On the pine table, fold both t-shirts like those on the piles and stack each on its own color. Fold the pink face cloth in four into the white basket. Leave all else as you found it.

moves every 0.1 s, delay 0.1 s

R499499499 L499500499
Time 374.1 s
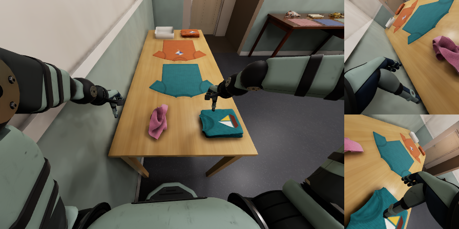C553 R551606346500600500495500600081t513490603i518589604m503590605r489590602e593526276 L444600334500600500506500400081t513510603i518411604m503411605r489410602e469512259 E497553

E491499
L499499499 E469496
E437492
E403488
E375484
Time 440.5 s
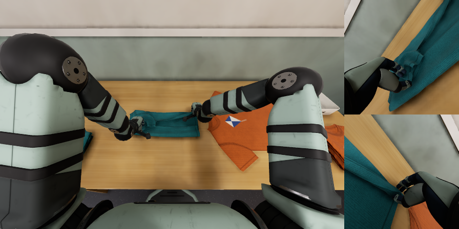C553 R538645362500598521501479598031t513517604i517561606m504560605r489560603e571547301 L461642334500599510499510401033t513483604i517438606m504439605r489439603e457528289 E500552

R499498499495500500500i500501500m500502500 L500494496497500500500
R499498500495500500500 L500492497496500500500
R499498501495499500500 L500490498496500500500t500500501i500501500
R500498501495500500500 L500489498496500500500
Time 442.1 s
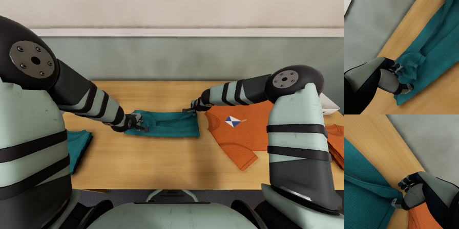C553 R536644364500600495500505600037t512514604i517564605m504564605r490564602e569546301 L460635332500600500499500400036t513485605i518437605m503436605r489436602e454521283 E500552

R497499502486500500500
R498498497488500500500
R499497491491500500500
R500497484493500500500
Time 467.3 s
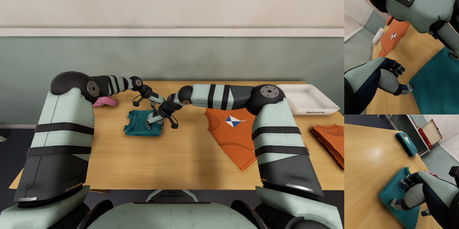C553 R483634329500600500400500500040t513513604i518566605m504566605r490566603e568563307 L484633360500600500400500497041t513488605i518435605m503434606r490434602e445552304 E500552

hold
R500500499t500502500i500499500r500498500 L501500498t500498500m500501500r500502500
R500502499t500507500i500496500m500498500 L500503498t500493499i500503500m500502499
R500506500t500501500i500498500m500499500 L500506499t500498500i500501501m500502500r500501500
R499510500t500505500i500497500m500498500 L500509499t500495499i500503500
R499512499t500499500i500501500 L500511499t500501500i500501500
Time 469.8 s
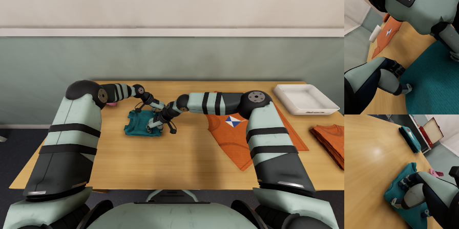C553 R482647330500600500400500501035t513515604i518563605m504563605r490564603e566570308 L484646361499600500400499497036t513485604i518436605m503436605r490436602e446560307 E500552

R500502499 L500503499t500501501
L500503499t500501501
R501503499t500499500
Ri500501500
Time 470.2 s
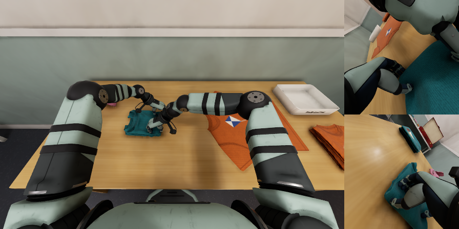C553 R482647330500600500400500501035t513515604i518563605m504563605r490564602e566570309 L484646361499600500400499497036t513485605i518436605m503436605r490436602e446560307 E500552

Rm500501501
Rr500501499
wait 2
Rm500502500
Rr500500501
Rt500503500i500497500m500497500r500497501 Lt500496500i500503500m500504500r500503500
R500503499t500505500i500495500m500495500r500496500 Lt500494500i500505500m500505500r500505500
Rr500495500 Lm500506500
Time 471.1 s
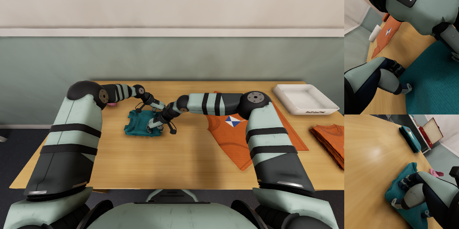C553 R482647330499600500400499501034t512516604i517563605m503562605r490563602e566570309 L484646361499600500400499497034t513484605i518438605m503438606r490437602e446560307 E500552

Rt500504500i500495500m500495500r500495500 Lt500494500i500505500m500506500r500505500
R502503500t500504500i500495500m500495500r500495500 Lt500493499i500505500m500506499r500504500
R502504500t500504500i500495500r500495500 Lt500493499i500505500m500506499r500504500
Rt500505500i500495500m500495500r500495500 Lt500497499i500505500m500506500r500504500
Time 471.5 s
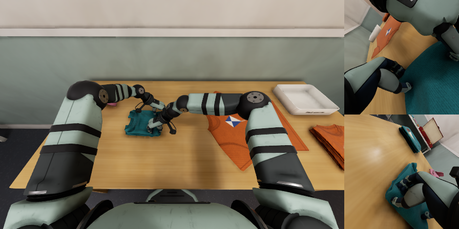C553 R481647330499600500400499501026t512519605i517558605m503557605r490558602e566571309 L484646361499600500400499497025t512482605i518443605m503444605r490443602e447560308 E500552

Rt500505500i500494500m500495500r500495500 Li500505500r500504500
R503504499t500506500i500494500m500495500r500495500 L501504499i500505500m500505500r500504500
Rt501506500i500493500m500495500r500494500 Lt500499500i500506500m500506500r500504500
Rt501507500i500492500m500495500r500494500 Li500506500m500506500r500504500
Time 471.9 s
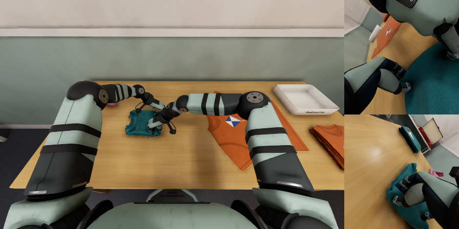C553 R481647330499600500400499500019t512522605i517554606m503553606r490552603e566571309 L484646361499600500400499497019t512482604i518449606m503451606r490448602e447560308 E500552

R503504499t501508499i500493499m500494500r500494500 Li500506500m500506500r500504500
Rt501509499i500497498m500494499r500494499 L500503499i500507500m500506500r500504500
Rt501504499i500498498m500494499r500493499 Li500507499m500506499r500504500
R503504500m500493499r500494499 Li500507498m500507499r500504500
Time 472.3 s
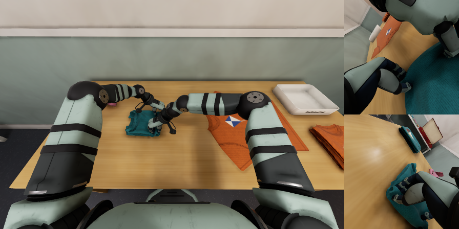C553 R481647330499600500400499501013t512525605i517552606m503549606r490546603e566571309 L484646361499600500400499497015t512482605i518455606m503456606r490452602e447560308 E500552

Rt501508498i500496499m500498499r500498500 Lt500492499i500504499m500503499r500505500
Rt502517495i500491498m500497498 Lt501483496i499507497m500504497r500508500
Rt503525491i500487496m501495497 Lt502475493i498511495m501506496
R502503499t503526490i499486495m501494497 Lt503474492i498513494m501507496
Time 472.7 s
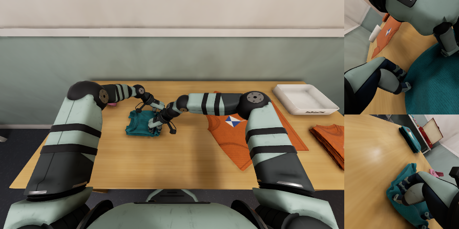C553 R481647330499600500400499500006t512529604i518549605m503547605r489544603e566570309 L484646361499600500400499497005t512477604i517460605m503460605r490460602e447560308 E500552

Rr500499499
L500503499t503477492
R502504499m500494497r500498499 Li499513494m500507497
Lt502476492m500508497
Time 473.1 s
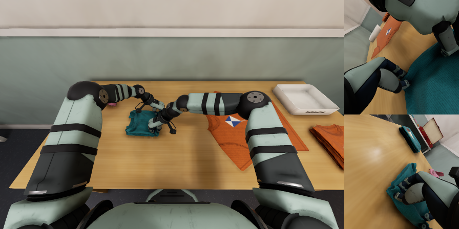C553 R481647330500600500400500500005t512530604i516548605m504547605r489545603e566570309 L483646361499600500400499497003t513476604i518460605m504460605r490461602e446560308 E500552

Li498514493
Lm501508496
L500504499t503475491i499515493m502508496
hold
hold
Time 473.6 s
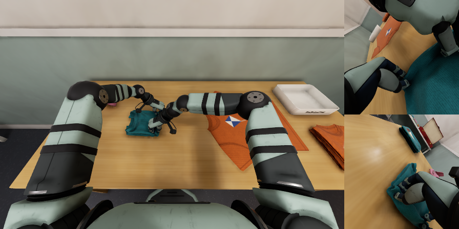C553 R481647330499600500400499500005t512530604i516548605m504547605r489545603e566570309 L484646361499600501400499497003t512476604i518460605m503461606r490462602e446560308 E500552

L500503498
hold
hold
hold
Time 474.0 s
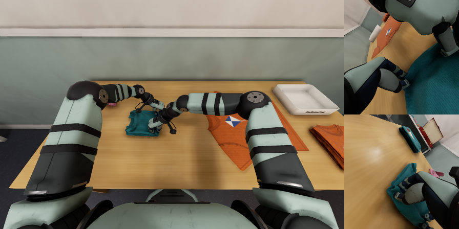C553 R481647330499600500400499500005t512530604i516548605m504547605r489545603e566570309 L484646361499600501400499497003t513476604i518460605m504461606r490462602e446560308 E500552

L500504499
R501503499
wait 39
R501500499 L500500498
R501496499 L500496498499500499500
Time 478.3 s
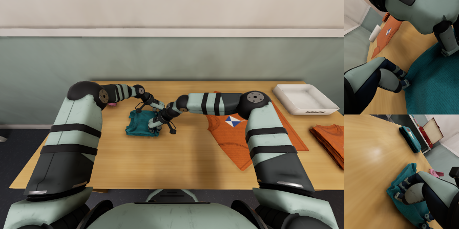C553 R481647330500600500400500501005t512530604i516548605m504547605r489545603e565570309 L484646361499600501400499497003t513476604i518460605m504461606r490462602e446560308 E500552

R501490499 L499490499
R499484499m500493497 L498483499
R498478498 L498478498
R497476497 L497477498
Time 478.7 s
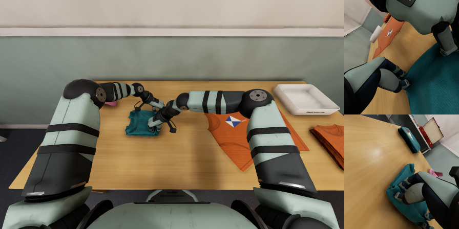C553 R481642329500600500400500501004t512531604i516548605m503547605r489545603e566566307 L483641360500600500400500497003t513476604i518460605m504461606r490462602e445556305 E500552

R496477498500500499500 L495477499
R495478499t503522490 L494477499
R494478499 L493478499
R493478498 L493478499
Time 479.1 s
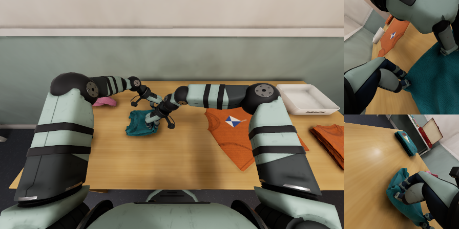C553 R479633329501600500400501501004t512531604i516548605m503547605r489545603e564560306 L481632360500600500400500497003t513476604i518460605m504461606r490462602e443550303 E500552

R492478498 L492478498
R491479498e492494499 L490478499
R491480498 L489480499
R490481498 L489480500
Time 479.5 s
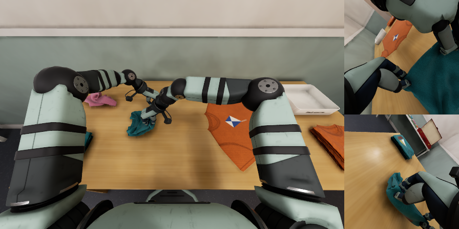C553 R476624329501600500400501501004t512531604i516548605m503547605r489545603e562556306 L477623361500600500400500497003t513476604i518460605m504461606r490462602e440546301 E500552

R489481498 L489481499
R488481498 L488481498
R488482498 L487482498
R489484499 L487484499
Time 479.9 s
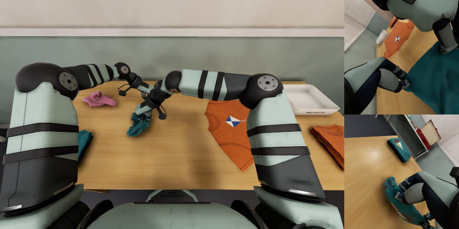C553 R471616329501600500400501501004t512531604i516548605m503547605r489545603e557552304 L472615360500600500400500497003t513476604i518460605m504461606r490462602e437543299 E500552

R492489498 L491489499
R495492499 L495492499
R498495499 L498495499
L500498499500500500500
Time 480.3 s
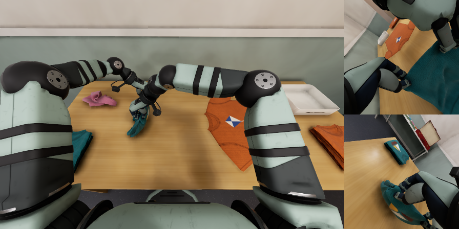C553 R468612329501600500400501501004t512531604i516548605m503547605r489545603e554550303 L468611360500600499400500497003t513476604i518460605m504461606r490462602e435542298 E500552

hold
R501500498
hold
hold
hold
